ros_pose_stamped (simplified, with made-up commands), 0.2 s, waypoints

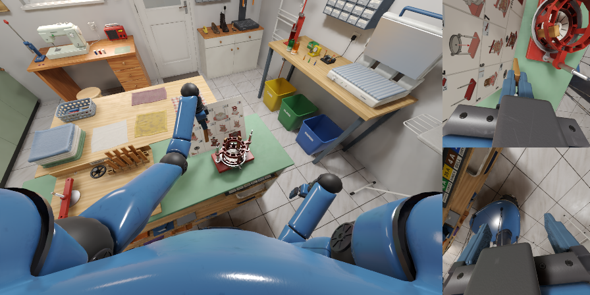R 300 -400 950, 0 0 -100, -34 -94 0, 94. L 653 100 1090, 1 -18 -98, -90 -42 7, 9. Base. Camera 101 0 1704, 56 1 -83, 1 -100 0
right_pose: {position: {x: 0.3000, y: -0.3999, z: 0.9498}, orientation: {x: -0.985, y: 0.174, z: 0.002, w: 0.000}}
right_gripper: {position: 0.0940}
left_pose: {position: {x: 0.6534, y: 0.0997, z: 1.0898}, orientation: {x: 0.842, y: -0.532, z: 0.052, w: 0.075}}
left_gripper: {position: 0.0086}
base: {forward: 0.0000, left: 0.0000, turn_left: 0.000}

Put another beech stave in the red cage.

right_pose: {position: {x: 0.3000, y: -0.3997, z: 0.9499}, orientation: {x: -0.985, y: 0.174, z: 0.001, w: 0.001}}
left_pose: {position: {x: 0.6583, y: 0.0437, z: 1.1174}, orientation: {x: 0.834, y: -0.542, z: 0.084, w: 0.055}}
left_gripper: {position: 0.0000}
base: {forward: -0.0002, left: 0.0001, turn_left: 0.000}
